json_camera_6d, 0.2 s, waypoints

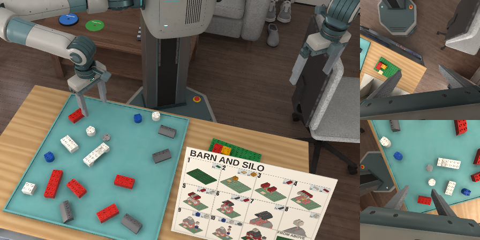R -312 -52 1236, -5 62 78, -63 59 -51, 78. L 437 -152 1135, -6 61 79, 91 -29 29, 128. Base. Camera 1064, 6 -61 -79
{"right": {"position": [-0.312, -0.052, 1.236], "rotation": [0.779, 0.514, -0.359, -0.625, 0.593, -0.507], "gripper": 0.078}, "left": {"position": [0.437, -0.152, 1.135], "rotation": [-0.401, -0.736, 0.545, 0.914, -0.286, 0.287], "gripper": 0.128}, "base": [0.000, 0.000, 0.000]}

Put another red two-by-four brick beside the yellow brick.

{"right": {"position": [-0.374, -0.059, 1.255], "rotation": [0.760, 0.537, -0.366, -0.647, 0.577, -0.498], "gripper": 0.078}, "left": {"position": [0.437, -0.152, 1.135], "rotation": [-0.401, -0.736, 0.545, 0.914, -0.286, 0.286], "gripper": 0.128}, "base": [0.000, 0.000, 0.000]}
